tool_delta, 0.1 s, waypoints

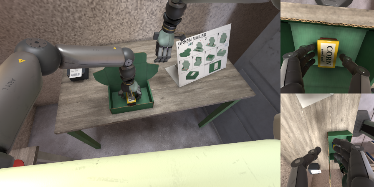R 97 479 520, -16 99 -5, 19 -2 -98, 34, tips 0 -26 145, 23 25 146, 0 25 147, -23 25 146. L -60 685 402, 0 100 0, -98 0 -19, 67, tips 0 43 145, 23 -42 147, 0 -42 147, -23 -41 147. Base. Head -6 58. Camera 1539, 0 85 52, 100 0 0

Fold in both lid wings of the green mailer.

R499500500500500500501t500500500i500500499m500500500r500500499 L500503429500500502501t500500500i500500500m500500500r500501500 B501500500 E499500
